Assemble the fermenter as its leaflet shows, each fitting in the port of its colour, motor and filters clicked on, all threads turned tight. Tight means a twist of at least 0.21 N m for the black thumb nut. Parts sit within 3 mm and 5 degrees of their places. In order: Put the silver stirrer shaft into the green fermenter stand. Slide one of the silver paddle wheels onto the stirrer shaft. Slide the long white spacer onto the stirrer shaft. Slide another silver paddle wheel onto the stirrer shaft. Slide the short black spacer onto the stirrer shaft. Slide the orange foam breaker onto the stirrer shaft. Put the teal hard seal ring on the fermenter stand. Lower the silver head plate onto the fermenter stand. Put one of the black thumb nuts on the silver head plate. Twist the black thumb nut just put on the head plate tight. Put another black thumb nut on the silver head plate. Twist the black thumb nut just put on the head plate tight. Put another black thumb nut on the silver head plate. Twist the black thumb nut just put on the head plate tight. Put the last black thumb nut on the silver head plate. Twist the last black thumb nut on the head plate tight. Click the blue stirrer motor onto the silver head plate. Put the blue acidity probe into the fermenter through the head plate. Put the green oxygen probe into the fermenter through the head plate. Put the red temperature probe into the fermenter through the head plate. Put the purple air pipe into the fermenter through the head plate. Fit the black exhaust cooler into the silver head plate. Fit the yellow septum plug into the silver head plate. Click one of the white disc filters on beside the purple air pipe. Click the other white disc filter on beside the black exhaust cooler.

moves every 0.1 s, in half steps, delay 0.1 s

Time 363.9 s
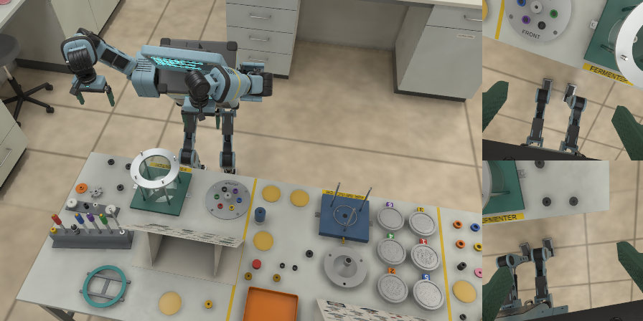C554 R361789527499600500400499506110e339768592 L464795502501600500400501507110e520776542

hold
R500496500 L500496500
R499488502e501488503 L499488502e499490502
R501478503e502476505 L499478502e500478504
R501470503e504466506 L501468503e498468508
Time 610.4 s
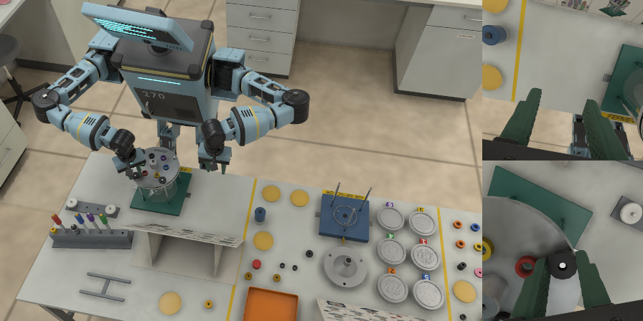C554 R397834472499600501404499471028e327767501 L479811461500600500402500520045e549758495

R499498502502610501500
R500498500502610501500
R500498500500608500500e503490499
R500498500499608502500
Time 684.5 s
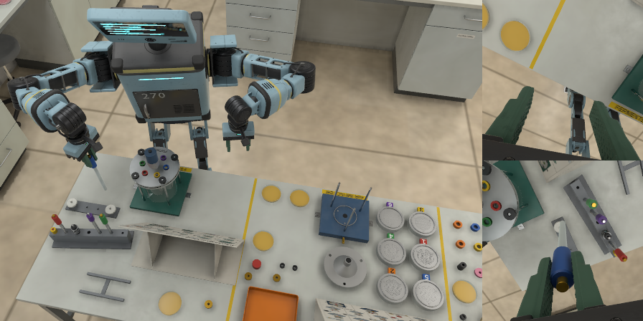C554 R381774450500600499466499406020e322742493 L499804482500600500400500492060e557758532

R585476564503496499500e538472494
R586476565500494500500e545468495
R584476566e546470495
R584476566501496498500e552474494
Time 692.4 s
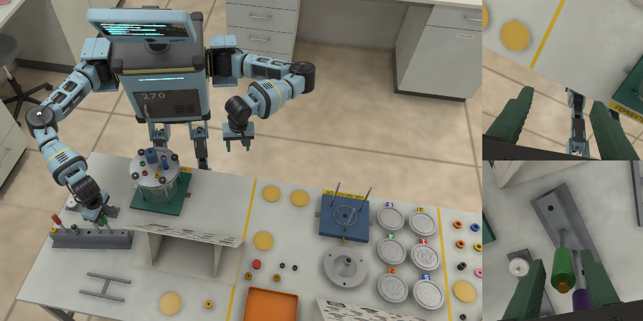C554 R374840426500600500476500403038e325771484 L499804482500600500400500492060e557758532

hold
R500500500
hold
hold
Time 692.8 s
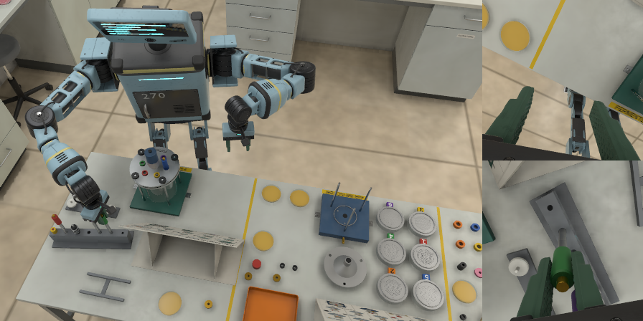C554 R373840426500600500476500403020e325771484 L499804482500600500400500492060e557758532

hold
R500472500
R500444500
R500418500
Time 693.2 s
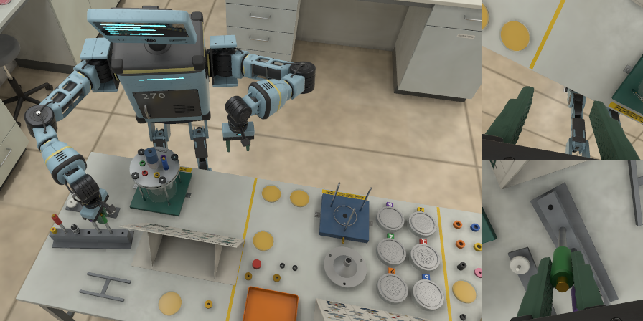C554 R373836426500600500476500403020e325770485 L499804482500600500400500492060e557758532

R503408504
R508404515e496452509
R514412531e492450512
R522424552
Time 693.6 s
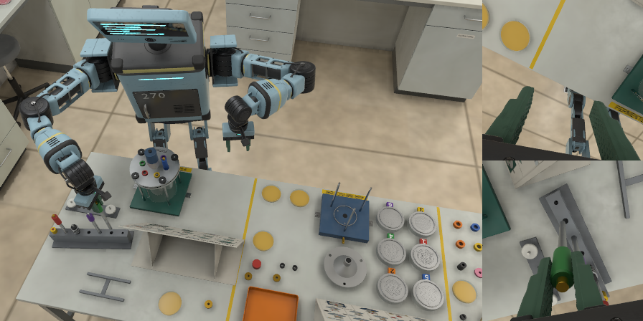C554 R375814429500600499476499403020e323759487 L499804482500600500400500492060e557758532

R529438569
R533438575500502500500
R534438578
R535442576e492464516
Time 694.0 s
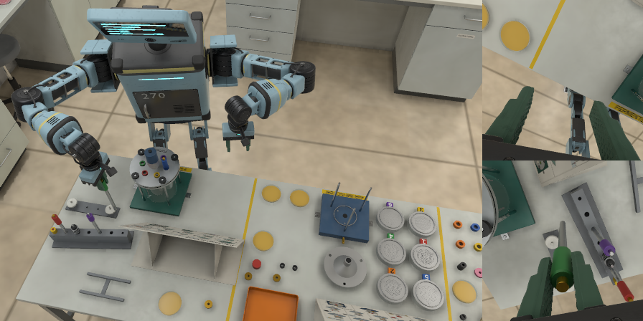C554 R381801445500600499475499403020e319752491 L499804482500600500400500492060e557758532

R535442576503502499500e498462514
R534442578e500464513
R535448581e504468511
R539458585e506466512
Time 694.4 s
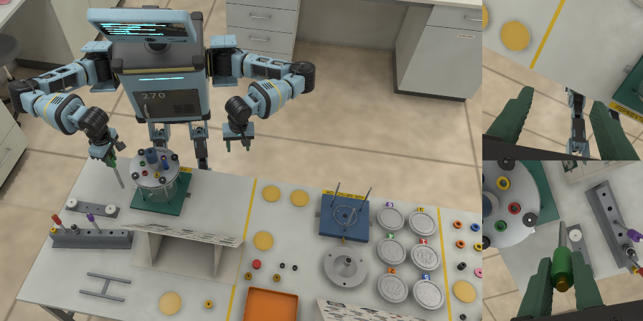C554 R389789462500600499475499403020e319744494 L499804482500600500400500492060e557758532

R539478590
R539490590501502498500
R538500584
R529502565
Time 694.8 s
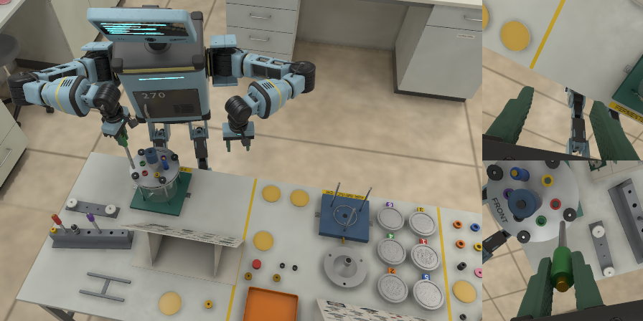C554 R396786479500600499474499404020e321740495 L499804482500600500400500492060e557758532

R522502548e515484501
R511502523
R503500508
hold
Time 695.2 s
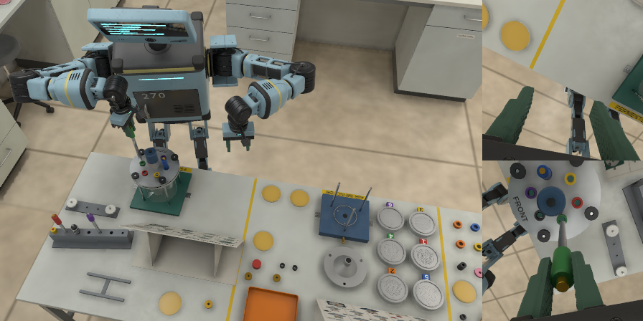C554 R400786488500600499474499404020e323737495 L499804482500600500400500492060e557758532

hold
hold
hold
R503514499
R504528500499500502500
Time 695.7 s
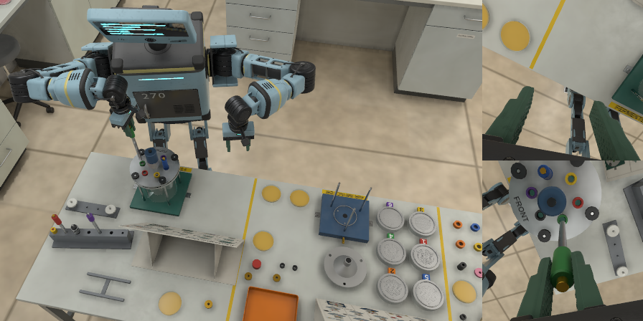C554 R400787488500600500474500404020e323737495 L499804482500600500400500492060e557758532

R504530502
R502524501
R501528503
R500536500
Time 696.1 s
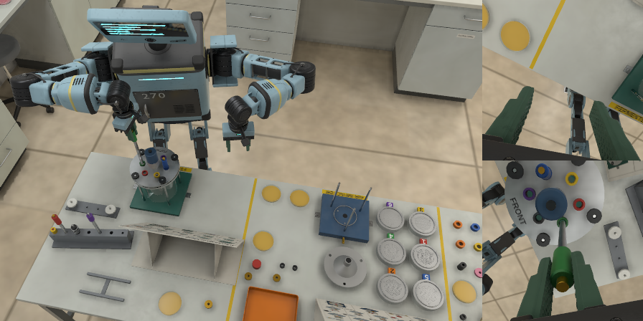C554 R401794488499600499474499404020e324740493 L499804482500600500400500492060e557758532

R498552499
R498568499e503526488
R500574500e504530486
R500574500e507532486
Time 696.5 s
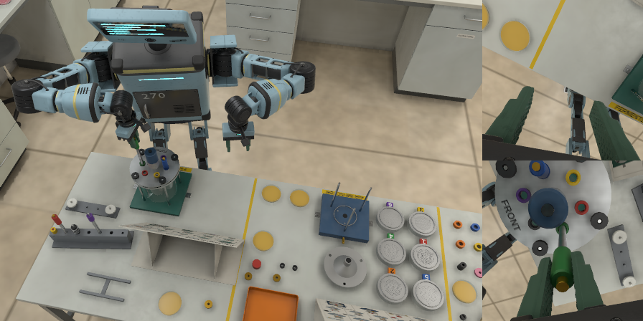C554 R400808488500600499474499404020e324746490 L499804482500600500400500492060e557758532

R500574500e504532486
R499574502
R500564500
R498556499
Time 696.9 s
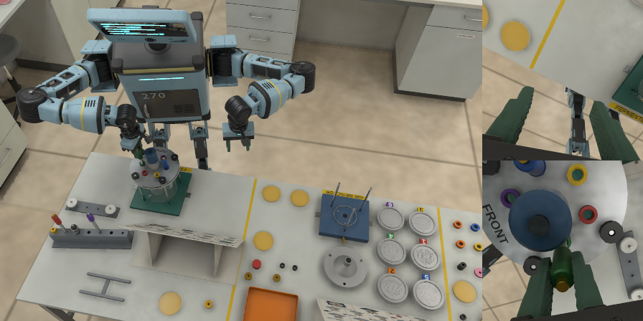C554 R400823487500600499474499404020e325754487 L499804482500600500400500492060e557758532

R500540500
R499526502
R499512502
hold
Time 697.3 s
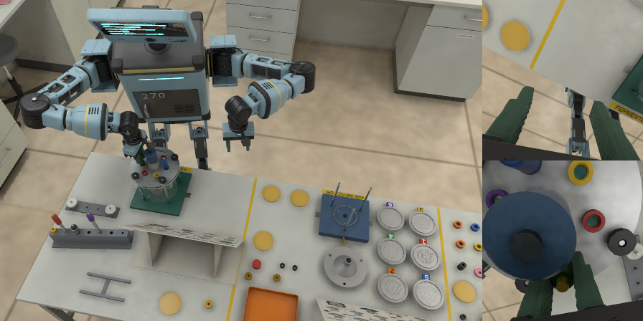C554 R401829487500600499474499404020e326757486 L499804482500600500400500492060e557758532

hold
hold
R497506501502500501512
hold
hold
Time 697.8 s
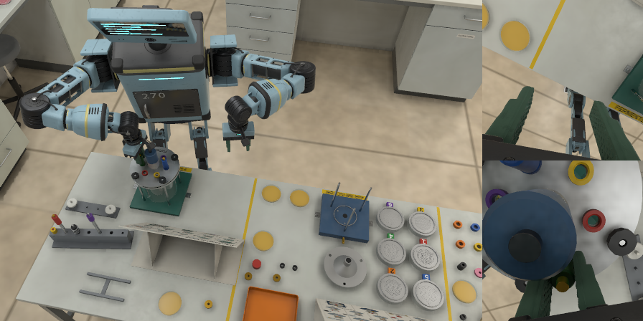C554 R400830488499600500474500404032e326758486 L499805482500600500400500492060e557758532

hold
hold
hold
R501470498
R498440495500500500506
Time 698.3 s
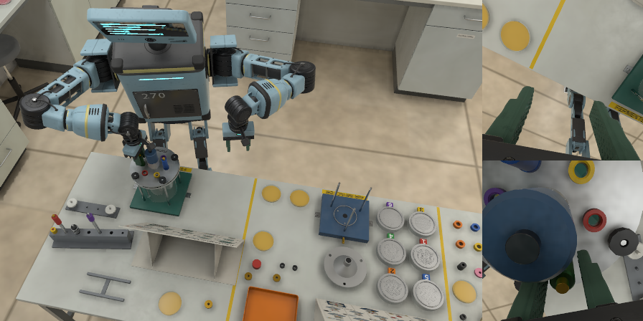C554 R400828487499600500474500404032e325757486 L499804482500600500400500492060e557758532

R480432482e472464522
R457444464501498498500e454476531
R433470446501496498500
R418498435500494500500
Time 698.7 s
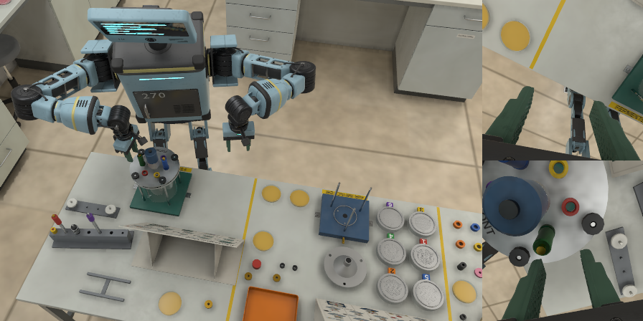C554 R392816480500600500475500403038e316752493 L499804482500600500400500492060e557758532

R414516430499494502500
R416518429499494502500
R418518430500494500500e459518529
R415520431499494502500e466516526
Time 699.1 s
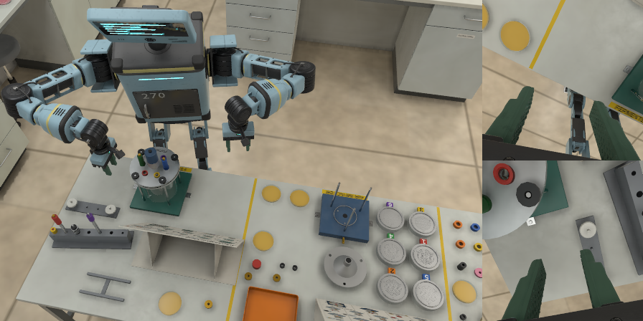C554 R375819467500600501479501402038e307757498 L499804482500600500400500492060e557758532

R415520431497494501500e472516522
R415520431499494502500e479518517
R416516429499494502500e486514511
R417520432500494500500e490514506
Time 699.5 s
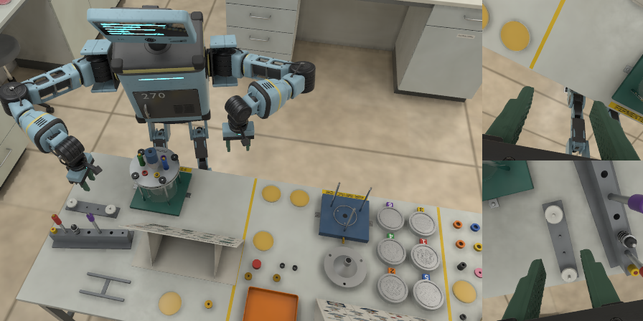C554 R355823450500600500484500401038e300761503 L499804482500600500400500492060e557758532

R417520432498494499500e495514502
R416516429497494501500
R417518432499494502500
R424518435499494502500
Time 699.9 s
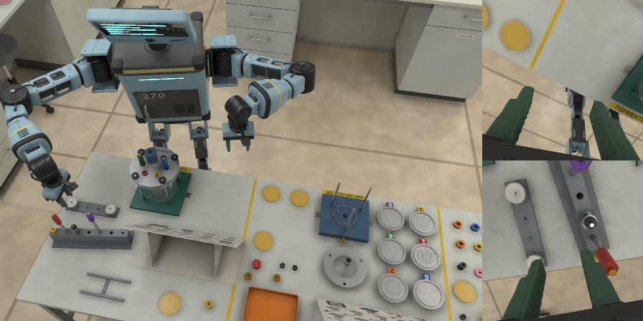C554 R336827435501600501489501401038e300765502 L499804482500600500400500492060e557758532

R441514448497496501500
R460510463497496501500
R480504482
R494500495
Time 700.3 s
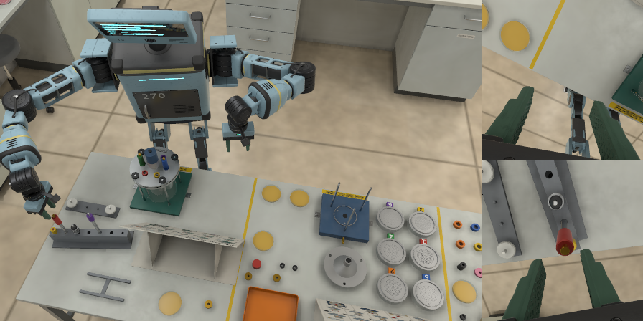C554 R327830427500600500492500400038e302767500 L499804482500600500400500492060e557758532

hold
hold
R510518498
R517536497e511508490
R514544498e511510490
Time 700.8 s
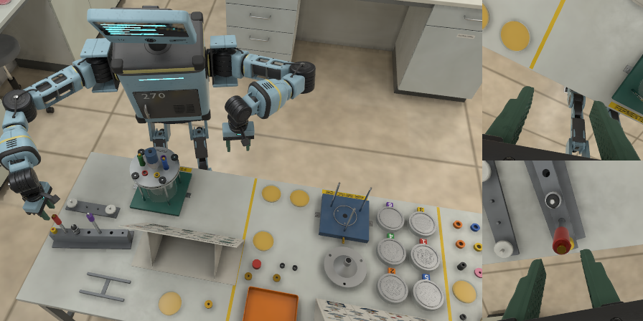C554 R328832427500600500492500400038e304768499 L499804482500600500400500492060e557758532

R505538498
R499542502
R500534500
R500520500
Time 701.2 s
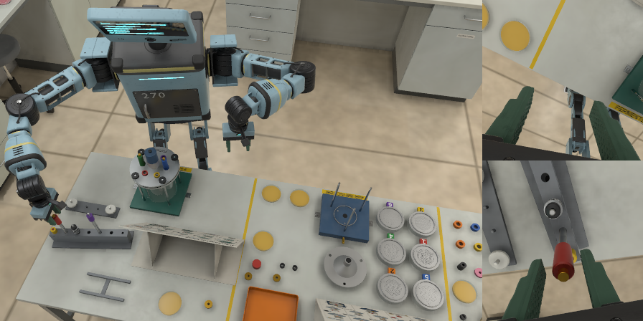C554 R329841426500600500492500400038e305771498 L499804482500600500400500492060e557758532

hold
R500500500
R500500500500500500462
hold
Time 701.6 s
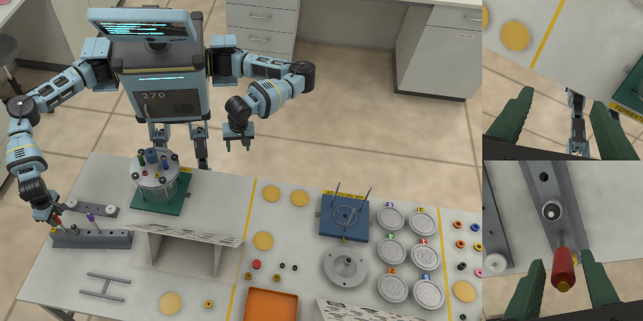C554 R329843426500600500492500400038e305772498 L499804482500600500400500492060e557758532

hold
hold
hold
hold
R500474500
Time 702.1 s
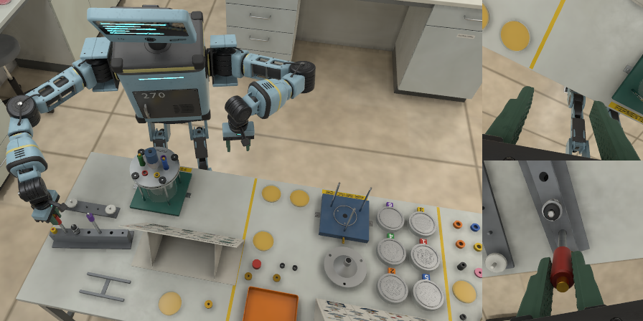C554 R329843426500600500492500400020e305772498 L499804482500600500400500492060e557758532

R500444500
R501416498
R502404501e498458504
R505398503500498500500e500454504
